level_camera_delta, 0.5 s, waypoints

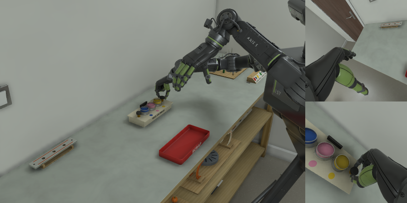R 57 814 1636, 0 100 1, -86 0 51, 12, tips 15 29 124, 15 68 125, 7 44 65, -10 40 58, -22 40 53. L 131 435 974, 0 100 0, 95 0 31, 96, tips 15 12 123, 21 -106 124, 4 -106 125, -13 -107 122, -28 -104 102. Base. Camera 885, 0 46 89, 100 0 0

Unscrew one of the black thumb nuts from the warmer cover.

R500500502501611501488t501508499i501491498m500500505r500500504l501499504 L500500500 B500500500
